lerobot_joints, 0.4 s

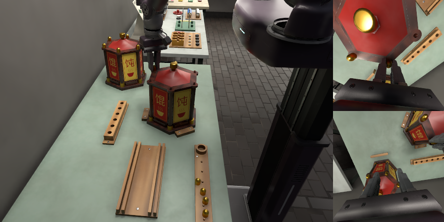R joints 21 32 34 79 0 35 -19, 463 -346 325, 1 0 -100, 3 100 0, 49. L joints -43 59 31 52 0 38 -19, 420 -152 216, 1 -1 -100, 88 47 0, 17. Torso joints 978. Base. Camera 324 734 646, 4 -80 -59, -100 -6 1
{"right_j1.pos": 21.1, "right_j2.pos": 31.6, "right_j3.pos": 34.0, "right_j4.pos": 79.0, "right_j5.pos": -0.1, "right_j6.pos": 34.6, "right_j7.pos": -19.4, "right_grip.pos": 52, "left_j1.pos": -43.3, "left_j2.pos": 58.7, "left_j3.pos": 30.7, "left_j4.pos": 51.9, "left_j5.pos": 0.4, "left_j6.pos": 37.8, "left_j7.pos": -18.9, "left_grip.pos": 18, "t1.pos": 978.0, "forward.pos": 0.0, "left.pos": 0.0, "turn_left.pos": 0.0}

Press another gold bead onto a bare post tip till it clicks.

{"right_j1.pos": 21.1, "right_j2.pos": 31.3, "right_j3.pos": 34.1, "right_j4.pos": 79.3, "right_j5.pos": -0.1, "right_j6.pos": 34.4, "right_j7.pos": -19.4, "right_grip.pos": 52, "left_j1.pos": -43.3, "left_j2.pos": 58.0, "left_j3.pos": 30.8, "left_j4.pos": 52.5, "left_j5.pos": 0.5, "left_j6.pos": 38.2, "left_j7.pos": -19.0, "left_grip.pos": 0, "t1.pos": 978.3, "forward.pos": -0.1, "left.pos": 0.2, "turn_left.pos": 0.0}
